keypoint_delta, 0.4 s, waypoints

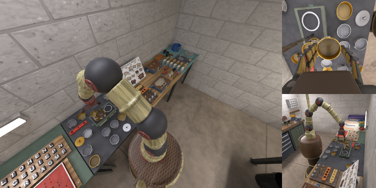R -358 766 379, 1 100 0, 74 0 -68, 79. Base. Camera 961, 0 79 62, 100 0 0

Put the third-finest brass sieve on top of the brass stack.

R432502524503499489493500508 B500500500
